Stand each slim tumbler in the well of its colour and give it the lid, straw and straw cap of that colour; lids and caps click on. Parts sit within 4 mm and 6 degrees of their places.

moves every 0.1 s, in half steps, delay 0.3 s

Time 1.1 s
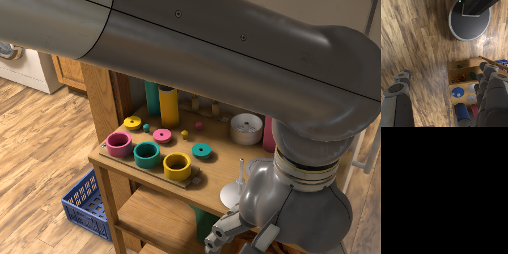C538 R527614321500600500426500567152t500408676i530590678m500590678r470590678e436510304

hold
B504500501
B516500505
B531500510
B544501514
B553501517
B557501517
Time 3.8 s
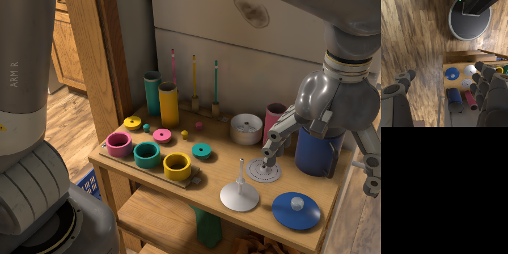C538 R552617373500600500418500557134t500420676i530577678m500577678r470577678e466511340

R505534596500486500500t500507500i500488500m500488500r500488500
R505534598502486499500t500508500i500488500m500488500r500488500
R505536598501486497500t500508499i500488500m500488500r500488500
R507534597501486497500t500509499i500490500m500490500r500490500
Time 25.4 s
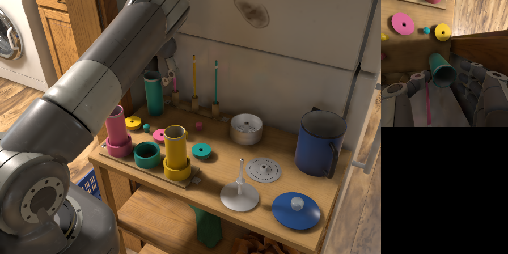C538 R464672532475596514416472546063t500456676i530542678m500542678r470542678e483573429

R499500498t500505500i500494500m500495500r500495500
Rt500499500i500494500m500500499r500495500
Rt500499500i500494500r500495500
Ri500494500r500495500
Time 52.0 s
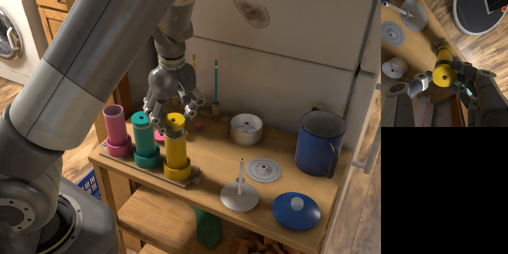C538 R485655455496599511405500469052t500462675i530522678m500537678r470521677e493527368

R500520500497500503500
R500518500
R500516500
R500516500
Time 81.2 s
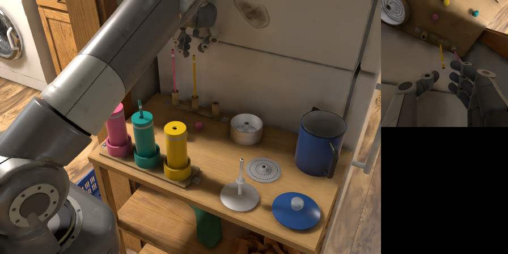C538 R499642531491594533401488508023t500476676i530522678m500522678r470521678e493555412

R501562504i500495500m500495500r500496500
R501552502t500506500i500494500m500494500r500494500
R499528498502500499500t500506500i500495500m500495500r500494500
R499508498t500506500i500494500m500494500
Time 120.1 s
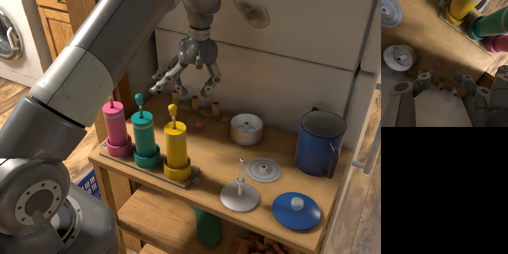C538 R499669502491600499400491502037t500469675i530621660m500530678r470625657e487556418

R506556511e505540515
R504534505e503524508
R503514501i500503497e503508501
R500502500e502500499
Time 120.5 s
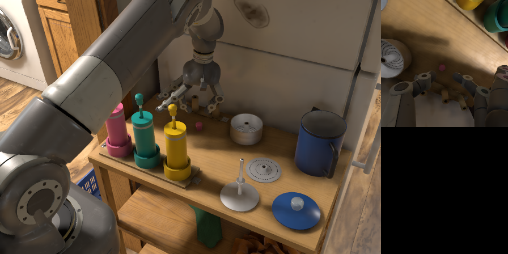C538 R501688506491600499400491502037t500469675i530620661m500530678r470625657e490569423

Ri500503497
Ri500503497
R500510500t500504501i500507494m500496501
R499530498
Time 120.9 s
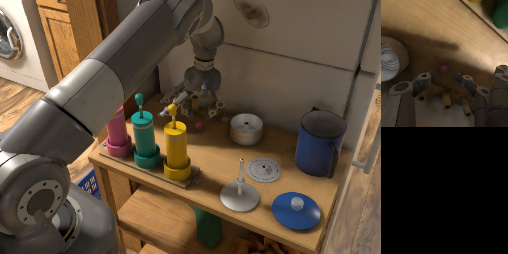C538 R502690506491600500400491502037t500469675i530618663m500530678r470625657e490570423

R499544498501500497500t500504500i500507494
R500542500t500505500m500494500
R500530500500500500500t500506500m500494500
R500514500m500494500
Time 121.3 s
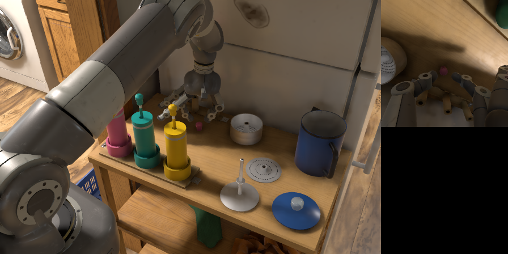C538 R502695506492600500400492502030t500472676i530624658m500526678r470625657e490573424

Rt500505500m500494500
Rt500505500m500494500
Rt500504498m500493497
Rt500514494i500497503m500478490r500497503
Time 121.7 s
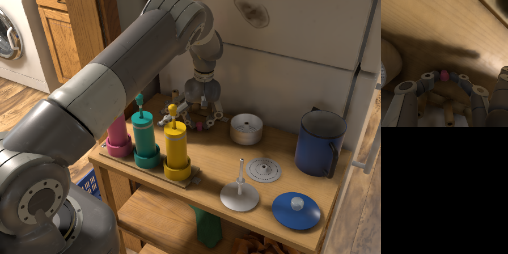C538 R502699506492600500400492502020t500477676i530625657m500521679r470625657e490576425

Rt500524489i500493506m500464480r500493506
Rt500528487i500491508m500460477r500491508
Ri500492507r500492507
Rt500527487i500492506m500460478r500492506
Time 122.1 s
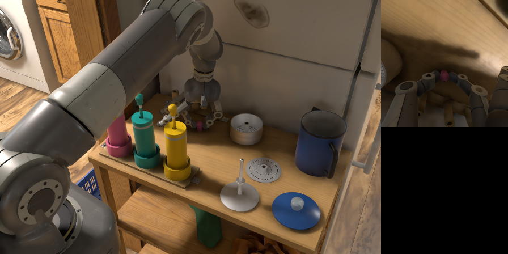C538 R502699506492600500400492502015t500479675i530622659m500518678r470622659e490576425

Ri500492505r500492506
R499492498i500494504r500494504
R498474494i500493504
R494450489i500492505
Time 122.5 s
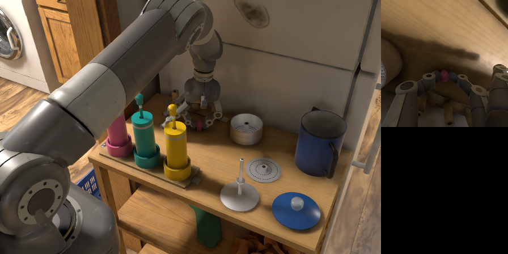C538 R502699506492600500400492502014t500480675i530611668m500518677r470610669e490576425

R490424484r500497502
R489408481i500494503r500495503
R486398479
R479396476r500498501
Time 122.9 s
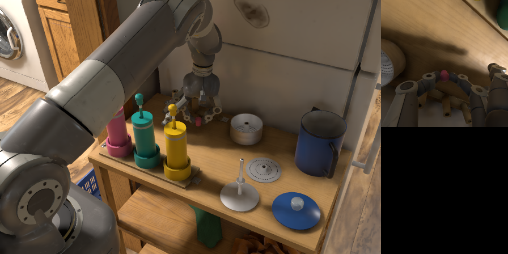C538 R500686504492600501400492502014t500480675i530602673m500518677r470607671e490567422

R468398475i500497501r500498501
R457402475i500496502r500498501
R446408473
R434416471
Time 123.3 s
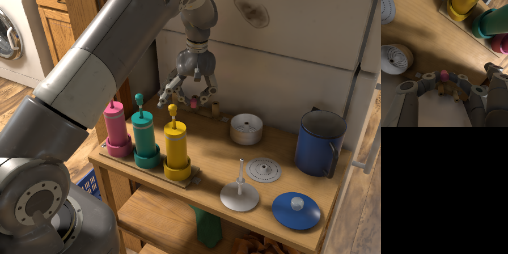C538 R494664498492600501400492502014t500480675i530598675m500518677r470603673e486549413

R423428470i500498501r500498501
R414438474
R406450474
R401458474
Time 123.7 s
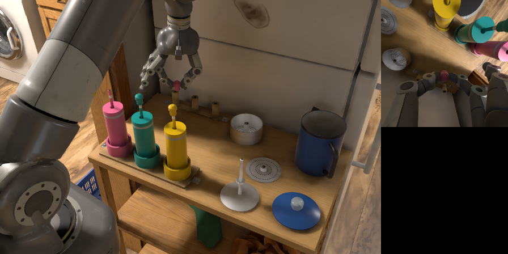C538 R482648493492600501400492502014t500480675i530596676m500518677r470602674e478534405

R399464473
R399470473r500498501
R401476474
R413486478
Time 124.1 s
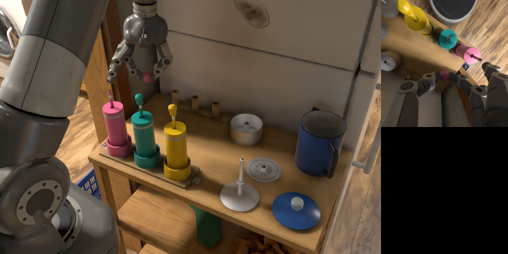C538 R457638486492600501400492502014t500480675i530595677m500518677r470601674e467524398

R436502482
R462510490
R486506497
R497500499
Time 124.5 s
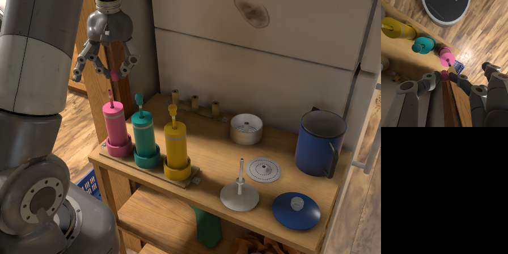C538 R442636482492600501400492502014t500480675i530595677m500518677r470599675e459520395

hold
hold
R501510497
R500520494
R500522494
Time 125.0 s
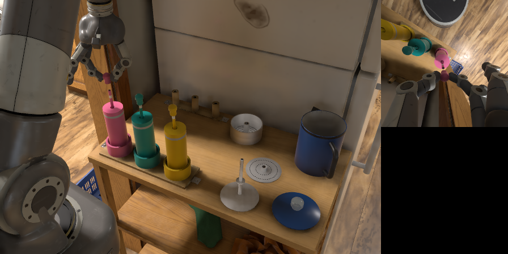C538 R440636481492600500400492502014t500480675i530595677m500518677r470599675e459520396

R501520496
R499520498
R500518500
R500518500
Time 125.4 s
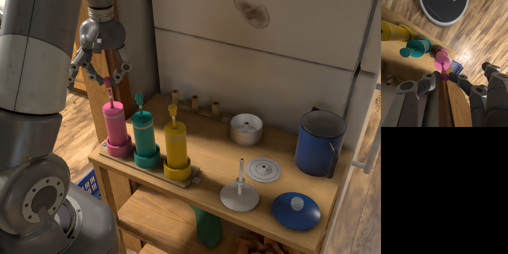C538 R440641480492600500400492502014t500480675i530595677m500518677r470599675e460521397

R500518500
R500520500
R499524498
R497530499
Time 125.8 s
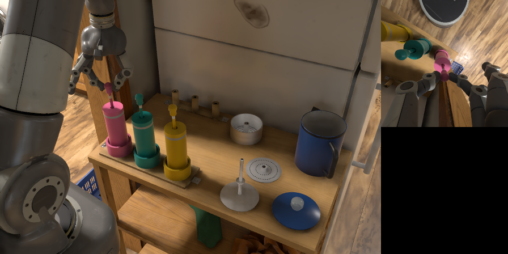C538 R440644480492600500400492502014t500480675i530595677m500518677r470599675e460522399

R498532501
R497530499
R498518501
R501488497
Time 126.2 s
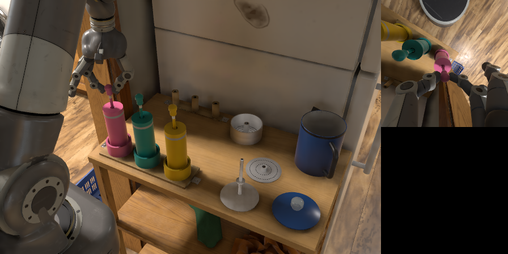C538 R440647480492600501400492502009t500483674i530595677m500515676r470599675e461523400

R501476497
R503472501
R503478501
hold
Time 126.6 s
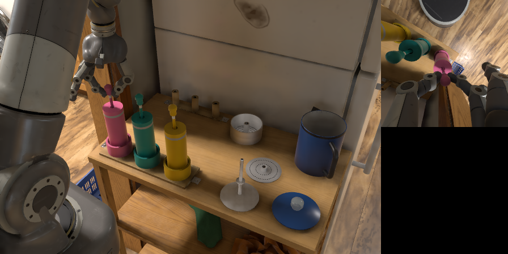C538 R439647480492600500400492502008t500483674i530595677m500515676r470599675e461523399

hold
R500500500
hold
hold
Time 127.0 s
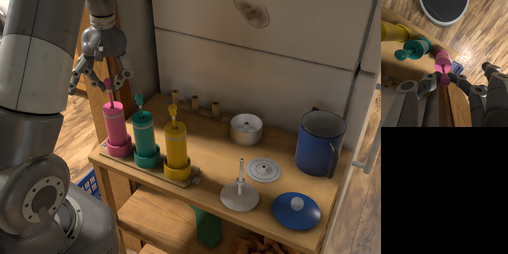C538 R440644480492600500400492502008t500483674i530595677m500515676r470599675e460522398

R501508497
R501516497
R501516497
R499514498
